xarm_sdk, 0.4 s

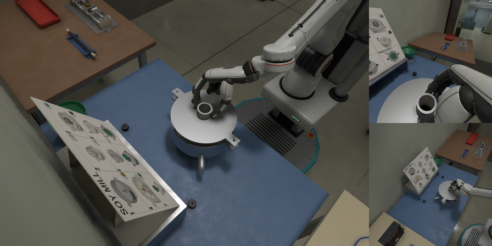R 621 -72 199, 43 10 -90, 22 -98 0, 44, tips 24 32 176, 33 99 178, 9 96 177, -14 61 79, -31 60 73. Base. Camera 1032 284 888, -37 -42 -83, -78 62 4
arm.set_servo_cartesian([620.5, -72.1, 198.6, -179.9, -26.3, 12.5])
arm.set_gripper_position(274)
arm.move_thumb(24.4, 32.2, 176.4)
arm.move_index(33.3, 99.0, 178.1)
arm.move_middle(8.7, 95.9, 176.9)
arm.move_ring(-14.0, 61.1, 79.3)
arm.move_little(-31.3, 59.6, 72.6)
base.move(0.0, 0.0, 0.0)

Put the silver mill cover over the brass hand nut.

arm.set_servo_cartesian([617.5, -73.4, 183.5, -180.9, -26.4, 14.4])
arm.set_gripper_position(183)
arm.move_thumb(27.2, 60.3, 169.4)
arm.move_index(31.3, 84.3, 174.3)
arm.move_middle(8.5, 83.9, 172.4)
arm.move_ring(-14.2, 61.5, 79.0)
arm.move_little(-30.8, 59.6, 72.6)
